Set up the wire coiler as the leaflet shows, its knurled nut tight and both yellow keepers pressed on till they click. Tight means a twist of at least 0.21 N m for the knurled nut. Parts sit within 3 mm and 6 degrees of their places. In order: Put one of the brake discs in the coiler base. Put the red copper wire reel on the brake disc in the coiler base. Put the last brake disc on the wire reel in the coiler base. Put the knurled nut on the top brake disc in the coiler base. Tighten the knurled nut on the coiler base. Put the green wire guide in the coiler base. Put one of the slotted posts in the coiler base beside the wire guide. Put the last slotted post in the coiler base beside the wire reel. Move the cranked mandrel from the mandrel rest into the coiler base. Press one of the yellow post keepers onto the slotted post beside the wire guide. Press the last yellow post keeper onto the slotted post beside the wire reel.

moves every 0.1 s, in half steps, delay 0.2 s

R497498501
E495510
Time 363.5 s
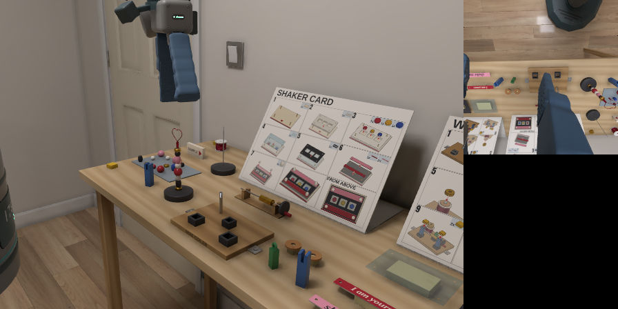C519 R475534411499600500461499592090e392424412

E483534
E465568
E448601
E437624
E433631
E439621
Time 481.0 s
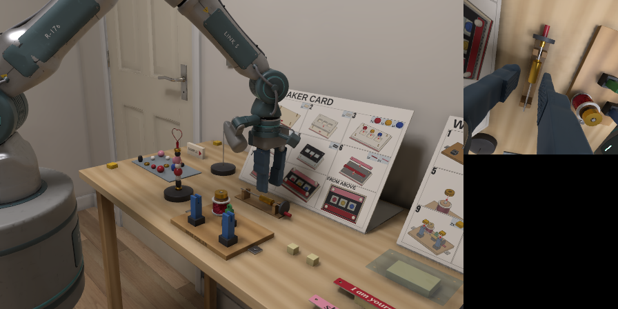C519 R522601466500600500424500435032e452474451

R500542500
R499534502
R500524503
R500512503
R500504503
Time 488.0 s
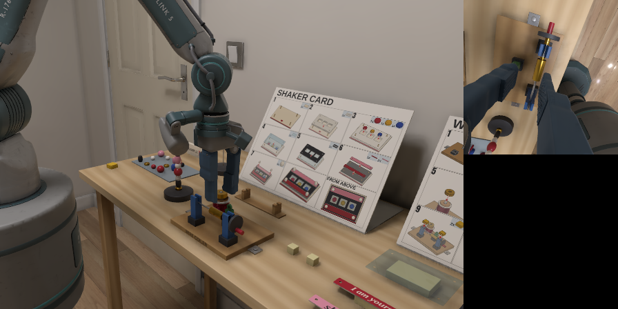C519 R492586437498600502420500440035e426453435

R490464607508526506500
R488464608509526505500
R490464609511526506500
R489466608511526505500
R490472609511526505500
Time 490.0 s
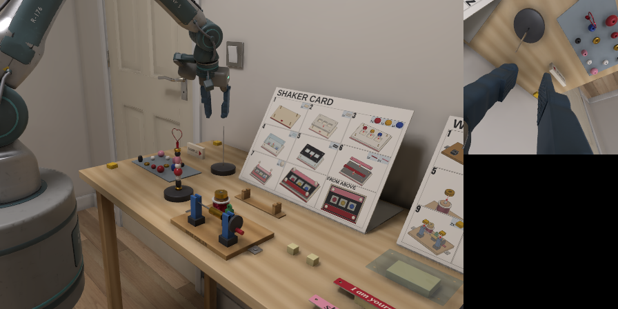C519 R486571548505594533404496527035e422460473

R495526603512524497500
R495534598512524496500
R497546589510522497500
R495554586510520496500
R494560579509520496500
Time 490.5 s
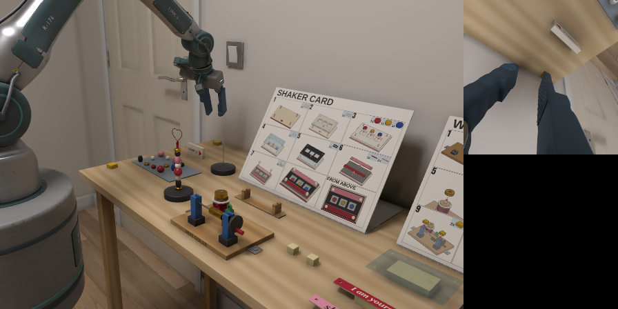C519 R485577575515591539412495547035e423469488

R495562576509520496500
R496564576509518495500
R496564573507518496500
R497554559507514496500
R496540545506512497500
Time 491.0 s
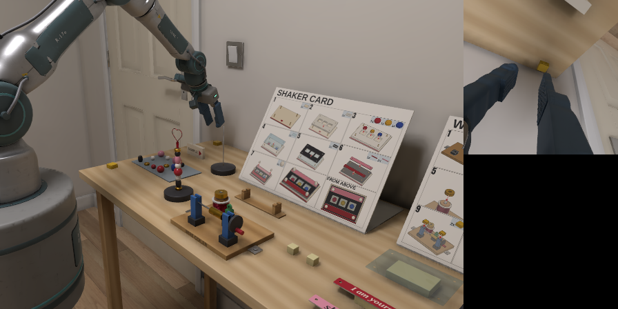C519 R484593595525588540421494561035e424485504

R498520523
R498506509503502497500
hold
hold
R509516502
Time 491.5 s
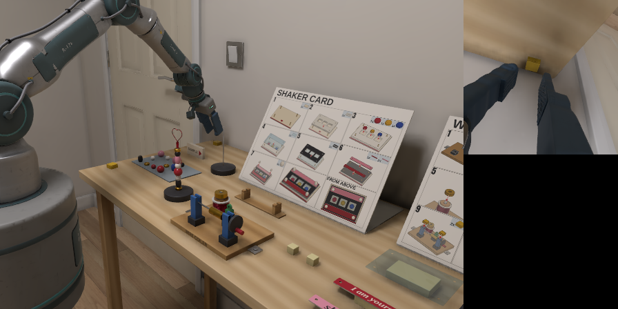C519 R484600603529586541425494566035e424491509

R518534510
R520544514
R516538516
R511532512
R508524509
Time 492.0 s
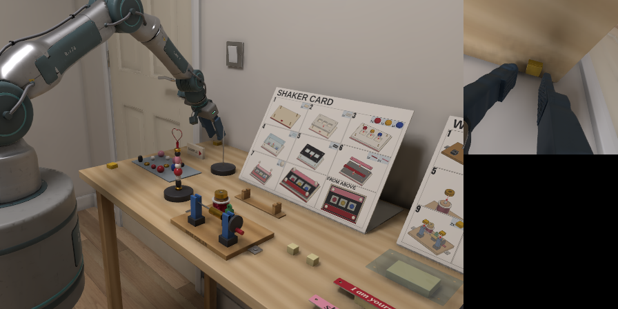C519 R487607606529587541425494566035e427499512

R505514504
R503504500
hold
hold
hold
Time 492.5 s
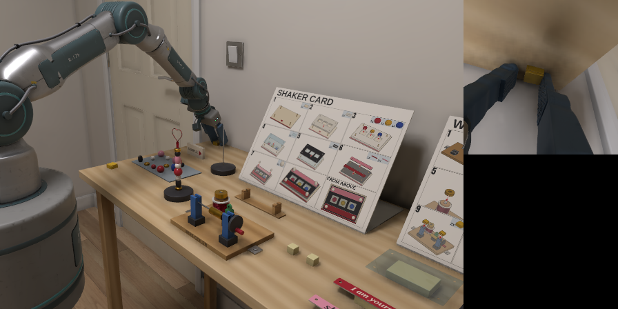C519 R489612608529586541425494566035e428503514

R503502497500500500465
hold
hold
hold
hold
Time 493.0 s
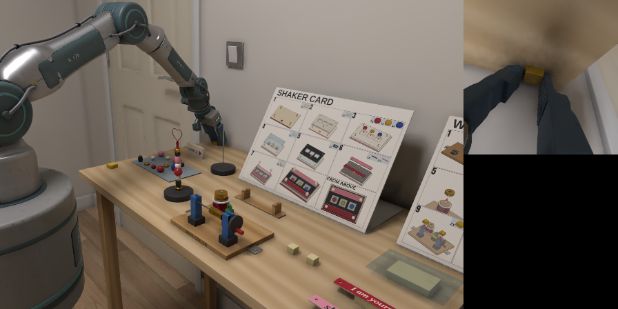C519 R489612608529586541425494566024e428503514

R500502497
R500500497
R500494497
R498484496
R492466488
R485450480
R482440475
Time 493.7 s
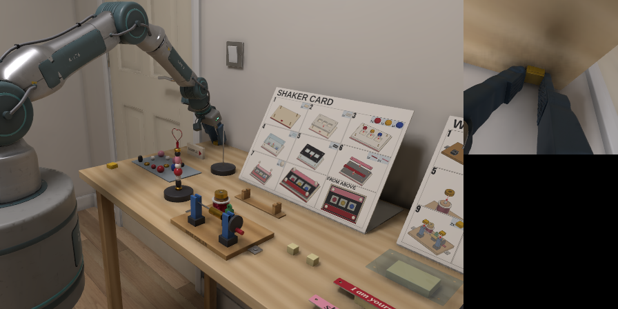C519 R489610608529586541425494566024e427500513

R482440472
R480442471
R482444472
R483452476
R487462481
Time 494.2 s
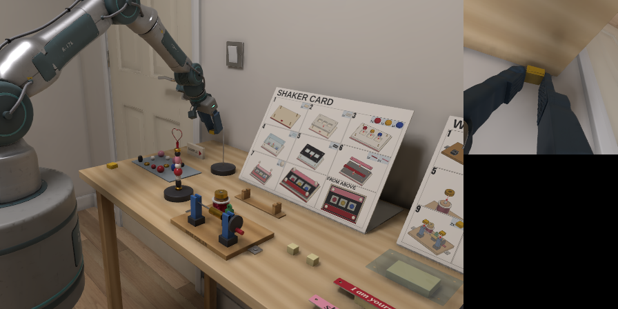C519 R484595601530586541425494566024e423486506

R493478489
hold
hold
hold
hold
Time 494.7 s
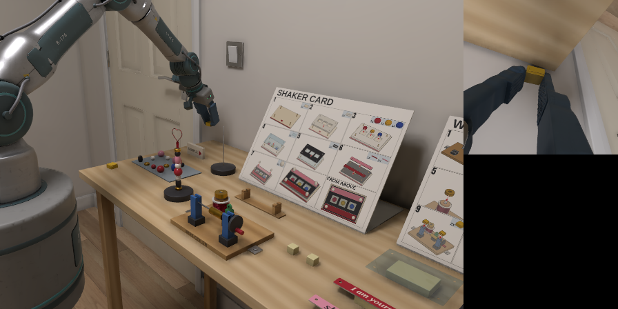C519 R483590599529586541425494566024e422483504

hold
R498494496
hold
R501494496
hold
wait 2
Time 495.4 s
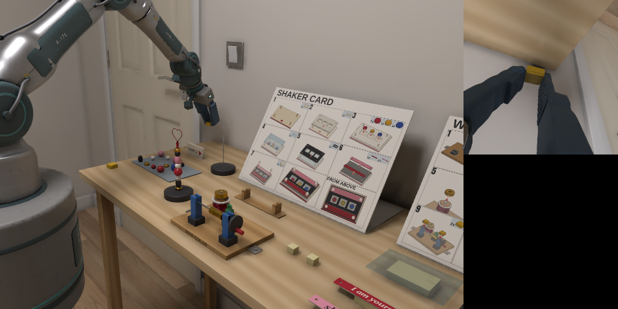C519 R483590598529586541425494566024e422482503

R499484476500494500500
R502472450500488500500
R507454421500482500500
R508448405500478500500
R507444398500476500500
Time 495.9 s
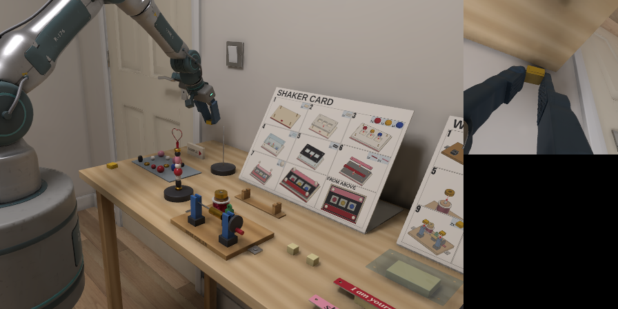C519 R483585590527586543421494560024e422475496

R507444397499476501500
R509444397498476501500
R509444396498476501500
R507448394498474501500
R506452390498474501500
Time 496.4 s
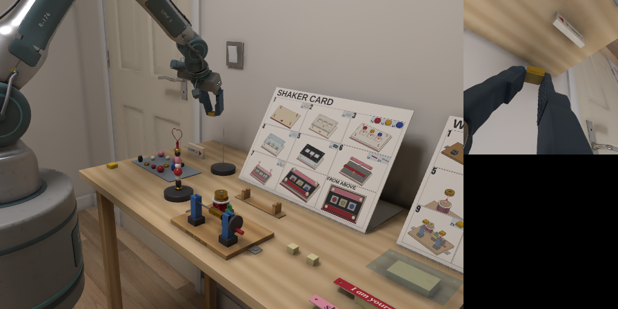C519 R486570561516586549409494540024e420461476

R506462389498474501500
R508470387498472501500
R509482383496472502500
R510488381498472501500
R507494381499472503500
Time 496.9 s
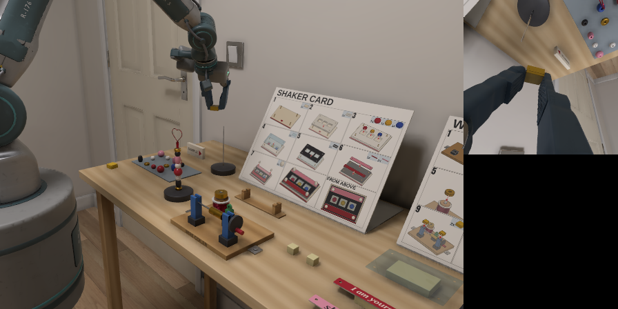C519 R488562536505586551402494519024e418453459

R507498381499472502500
R508500383498472500500
R508500382496470501500
R507500382496470503500
R508500381498472502500
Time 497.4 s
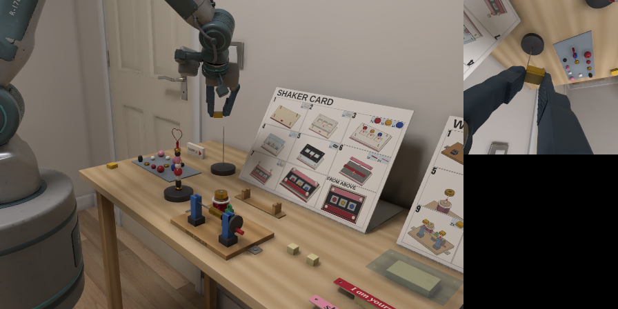C519 R490561503491586551401494492024e420452448

R509500381498472500500
R508500380498472500500
R507502382496472502500
R508508382496472502500
R508516386498472502500
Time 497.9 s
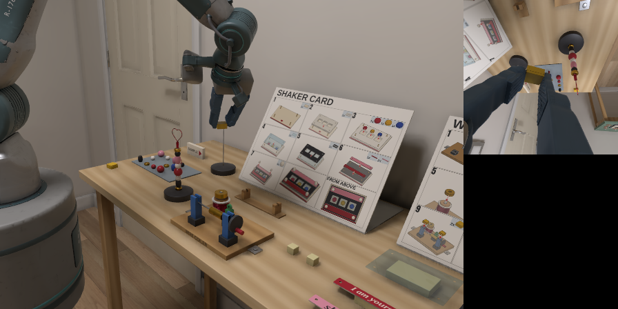C519 R492562476480585548405495470024e426454438

R506524389498472502500
R507536394498474501500
R506546399498476501500
R506554405497478501500
R506560408496478500500
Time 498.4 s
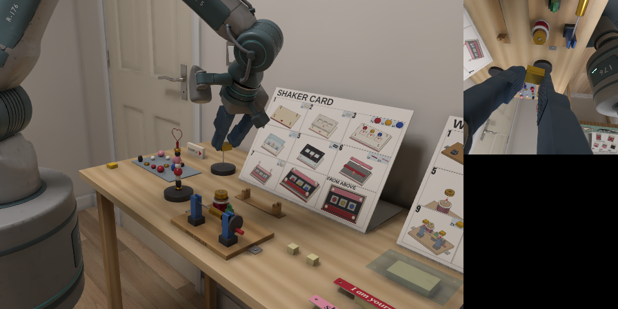C519 R494569448469585543414494449024e437460429

R506562411496478500500
R504560413497478501500
R502550427498482499500
R502538444498486499500
R500520469
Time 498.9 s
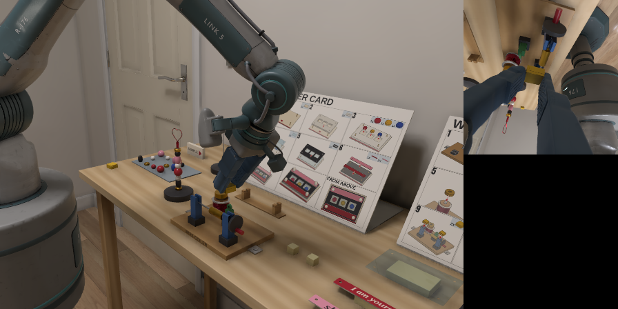C519 R496584426462585536425494434024e448470420

hold
hold
hold
hold
hold
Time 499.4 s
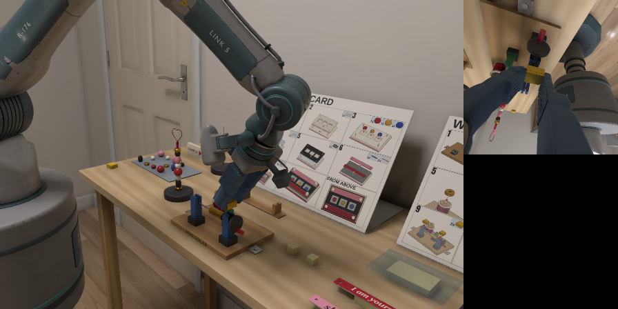C519 R496587422461585534427494432024e450472418

R498498503
hold
R498498503
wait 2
R496500502498500492500
R493504503497500482500
R493506503498500472500
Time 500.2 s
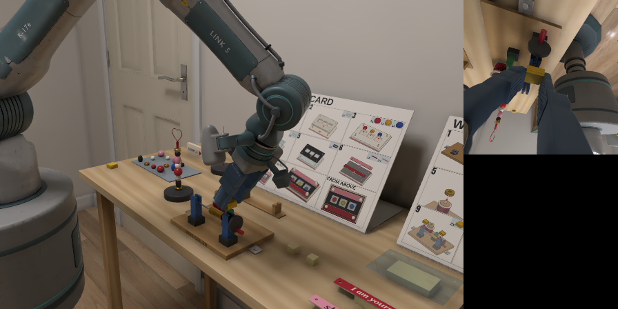C519 R496588423464587534427496432024e449471418

R493508502496500466500
R494512503497498469500
R495514504499498477500
R497514502500500487500
R497510500
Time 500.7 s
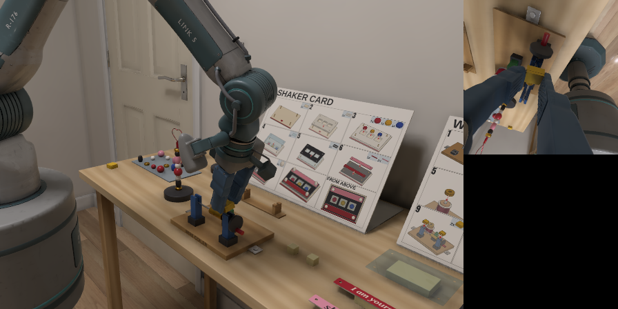C519 R495591424485594532428512431024e440463420

R497504499
R498500501
R503498501
R508498502
R512498499
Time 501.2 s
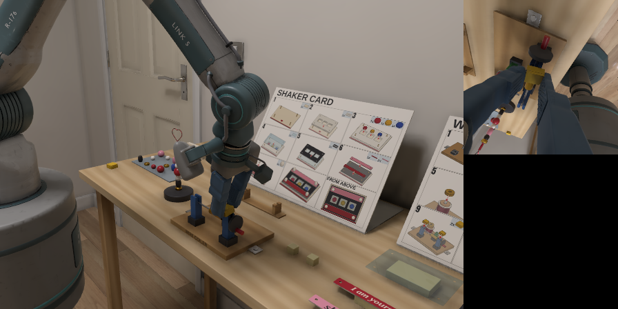C519 R496592423486594532428513432024e440464419

R512498499499500503500
R508500502500500514500
R506500501501500529500
R504502502502500536500
R501504502503500534500
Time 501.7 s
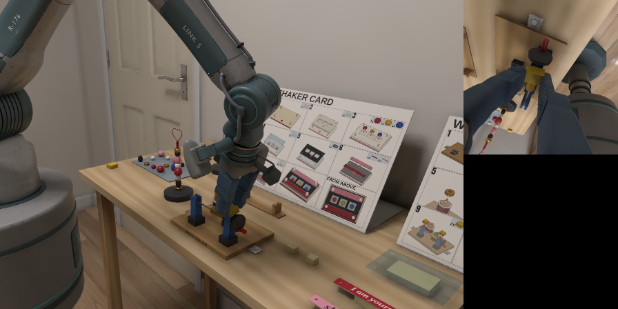C519 R498592423476592532427505432024e446468419

R493502502502500521500
R485502503
hold
hold
R497498501
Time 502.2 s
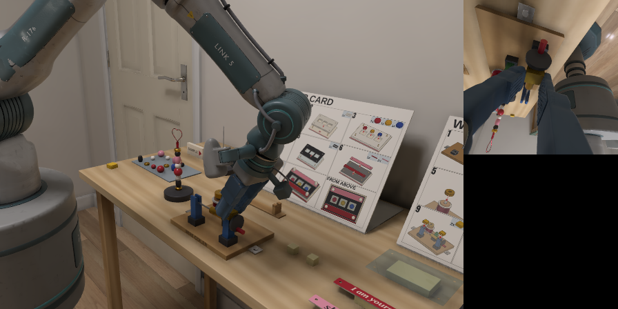C519 R496593423461586533428494431024e452474418

hold
hold
hold
R496504502
R495512504
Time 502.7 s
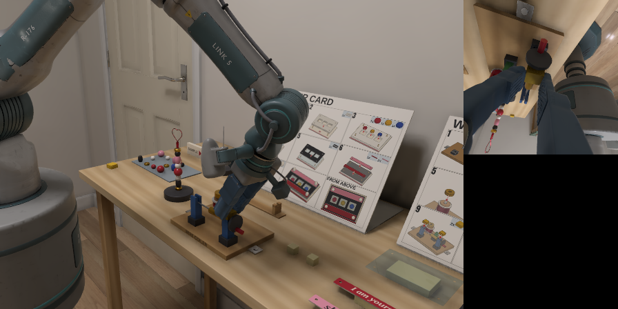C519 R496593423461586533428494431024e452474418

R495516504
R492522504
R494522505
hold
R494514505
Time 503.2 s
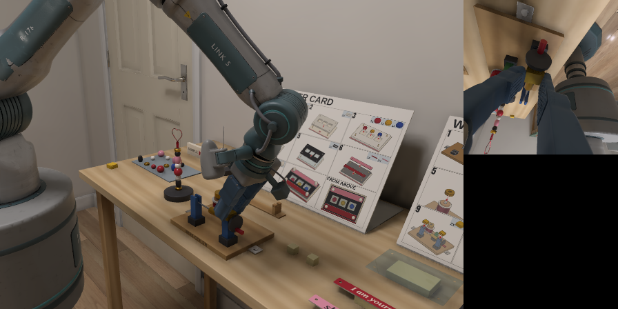C519 R497594423462586533427495431024e453474418

R494506505
R495498504
R494490501
R494490501
hold
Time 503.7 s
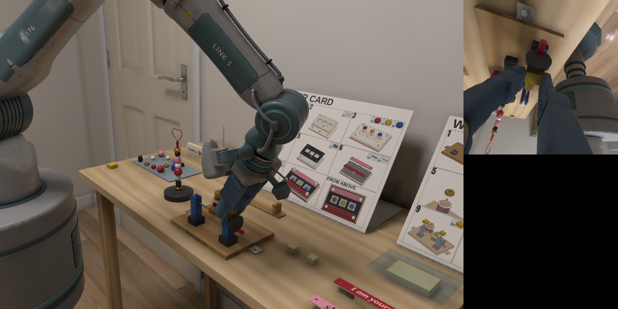C519 R497593423461586533427494431024e452474418

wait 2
R496496502
R496500502
R496506502
R496506502502500501511
hold
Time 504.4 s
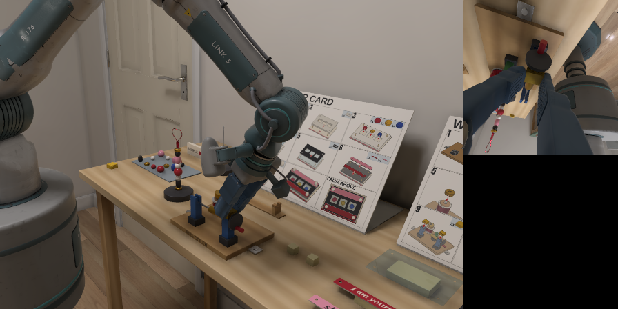C519 R496593423462586533427494431024e452474418

R498494499
R499482494
R506458487
R516432480
R507428497497500498507
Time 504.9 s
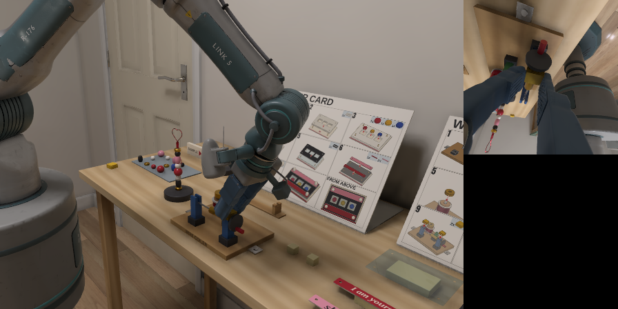C519 R497592423461586534427494431026e451473418

R475448534495498497500
R444470568492496494500
R432486582493496493500
R427492583493496493500
R426496582493496492500
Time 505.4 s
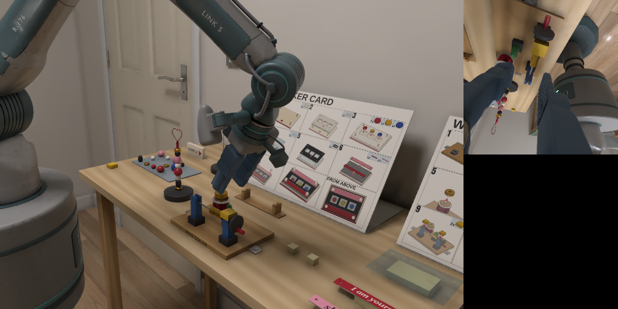C519 R492579429464588529428494431041e440462425

R423494583493496492500
R419496579493496492500
R413496574493496492500
R408496567493496492500
R405496559494496492500
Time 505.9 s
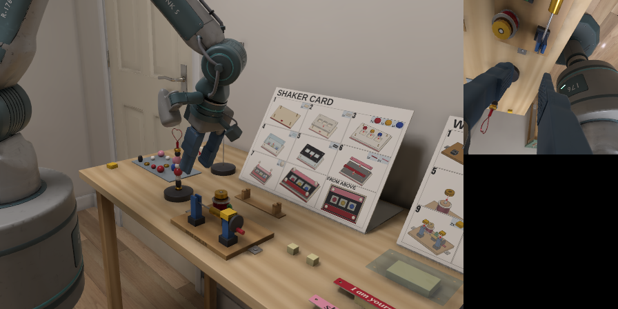C519 R470579452470593521431493428041e422452436

R401496552492496494500
R400498554494496495500
R402498557495496493500
R410498565495496493500
R420498576494496492500
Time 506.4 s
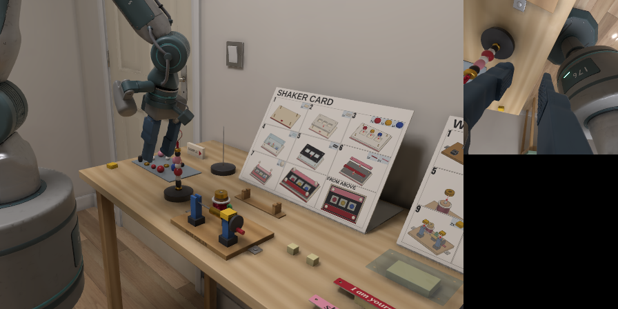C519 R445579467476596513433493426041e401445441

R433498588496496493500
R446498597496496493500
R457498604494496494500
R466500608497496494500
R467506606497498494500
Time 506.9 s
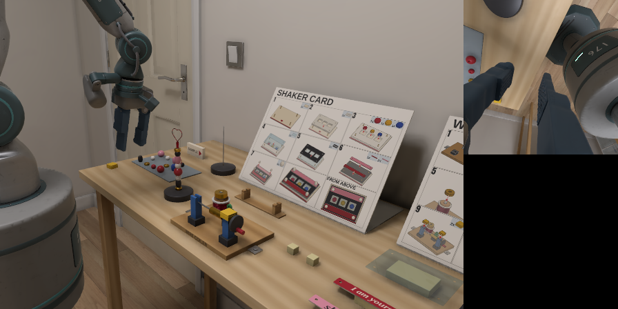C519 R430579487482598506435493424041e393444445

R462514601497498494500
R459526595497496494500
R457540588497496494500
R453550579497498494500
R450558570497498494500
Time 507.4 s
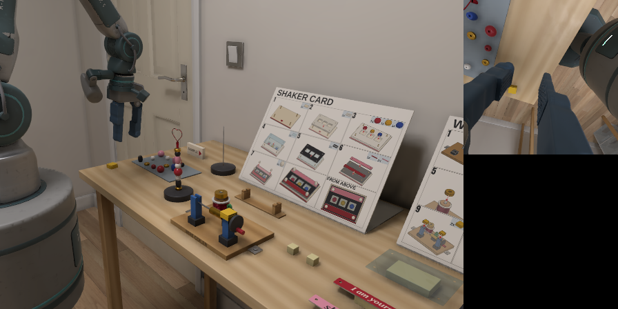C519 R421583512489599500437492423041e396448462

R449562563497498494500
R450566561499496496500
R454560554499496496500
R463548543499498496500
R477530528
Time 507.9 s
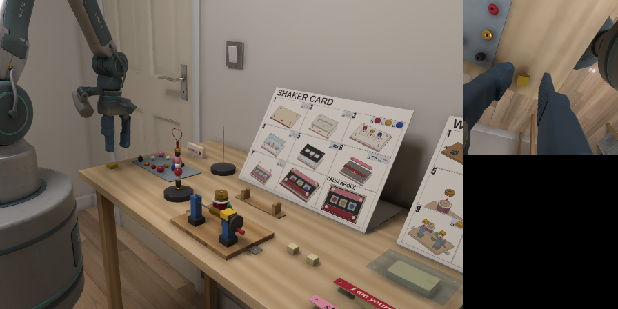C519 R408599530494600495439493421041e395457484

R489512512
R498500501501500502500
hold
hold
R500520497
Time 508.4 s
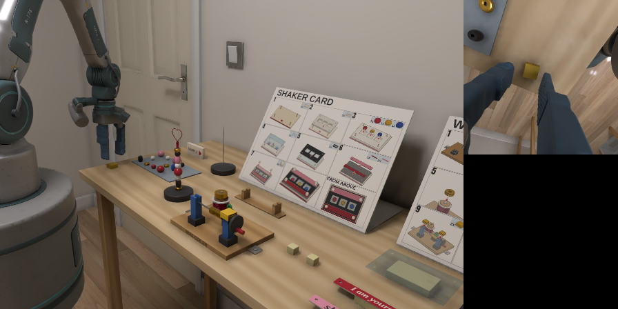C519 R404605535496600494439493421041e394460489

R502538496
R503542497
R503530500
R502518499
R501506502
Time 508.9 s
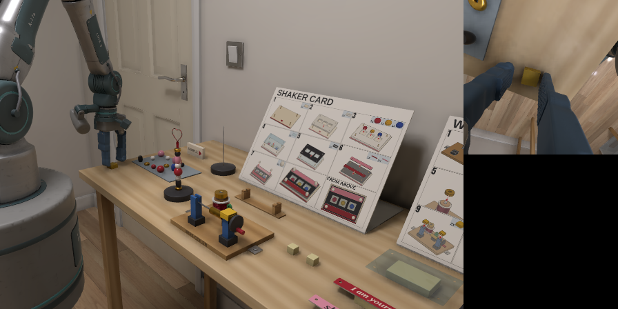C519 R405613535495600494439492421041e396464495

hold
hold
R500502500
R500502500502500499460
hold
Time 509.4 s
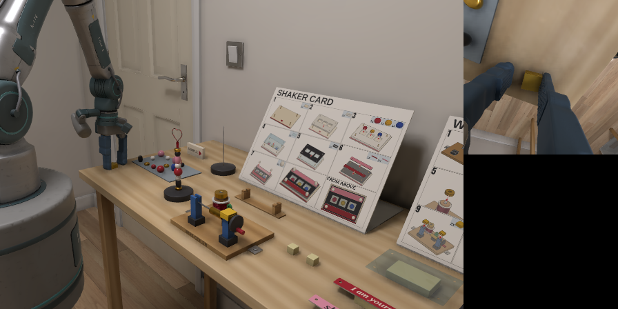C519 R405613535495600494439492421041e396465496

hold
hold
R500498500
R500484500
R499466498
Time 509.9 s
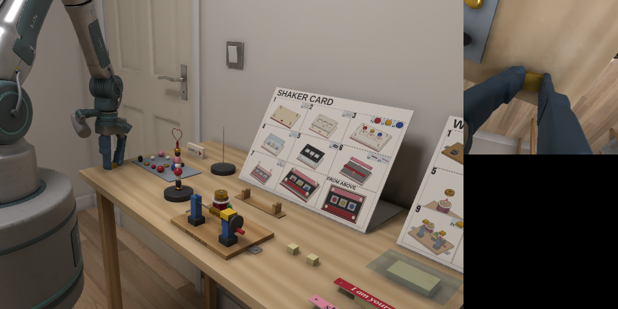C519 R405613535496600494439493421024e396465496

R499452496
R499454496
R500470497
R500488500
hold
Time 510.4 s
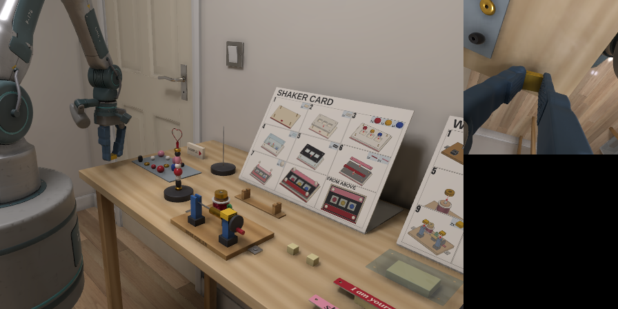C519 R405604535496600495439493421024e394460489

hold
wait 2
R499496496
R499496493
hold
hold
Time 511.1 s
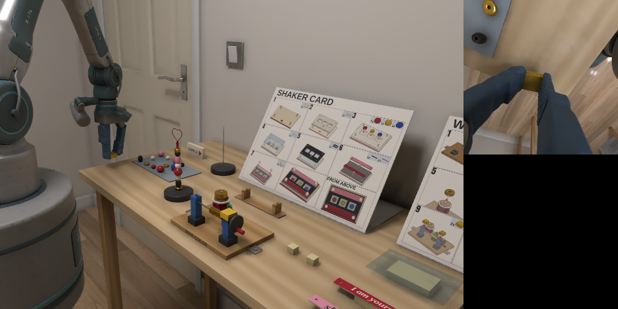C519 R405604535496600495439493421024e394460489

hold
R511484483500502500500
R526466465
R541446444500504500500
R551436430
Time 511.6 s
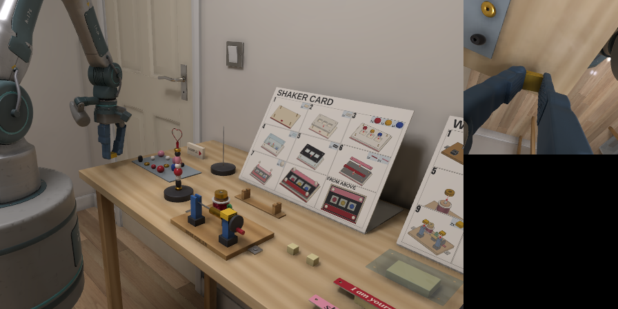C519 R408601532496600495438493421024e395458485

R555436423499504498500
R555440417499504498500
R551450409497506500500
R546462402497506500500
R541476394499506499500
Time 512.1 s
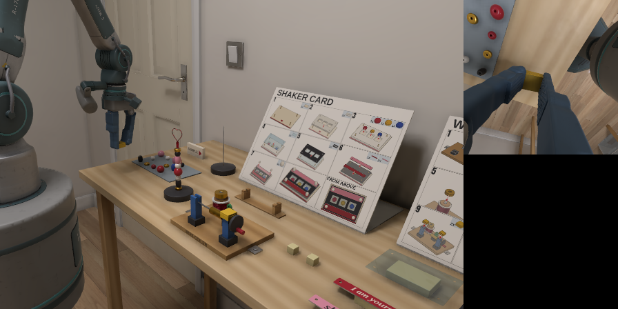C519 R421587512495600496435493424024e396448463

R537486391497504497500
R533492387497504497500
R534496389496506499500
R542498391497506500500
R551500396497506500500
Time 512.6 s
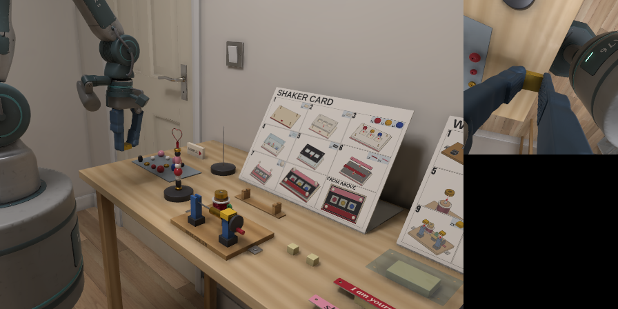C519 R431583485495600496432494427024e392444446

R563500405497506497500
R575498414
R586498424496504499500
R593498434496506499500
R597500439
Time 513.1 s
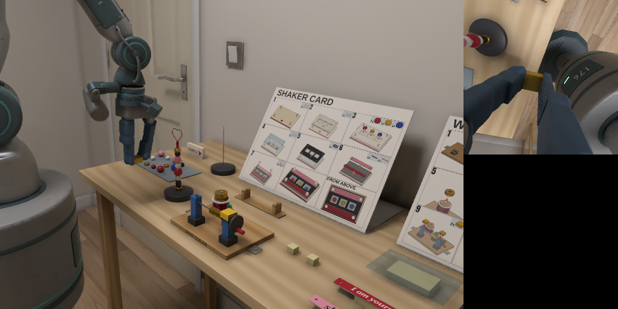C519 R445583464494600497429494430024e397444441

R595500445497504497500
R588506449497504497500
R578512456497504497500
R555520470
R529524483500502497500
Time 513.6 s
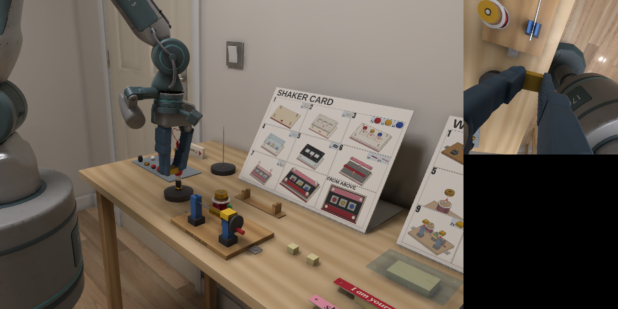C519 R469584449494600496426493433024e413448440

R511516493
hold
hold
hold
R500500500
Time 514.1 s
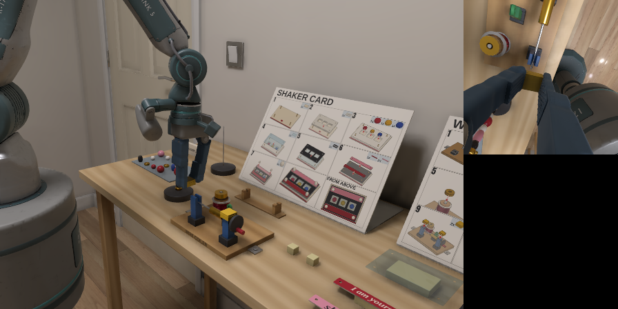C519 R475588446495600496425493434024e418450440

R500500500499500502500
R504500498492500501500
R509500495482500501500
R515502491473500502500
R518504489469500502500
